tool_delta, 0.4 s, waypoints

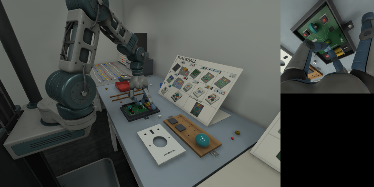R -9 365 630, 6 100 -6, 80 -1 60, 11, tips 0 -14 157, 111 0 148, 0 15 157, -117 0 145. Base. Camera 1224, -1 45 90, 100 2 0

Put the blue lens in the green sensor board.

R502498512501501500489t500502499i500500500m500496498r500500500 B500500500
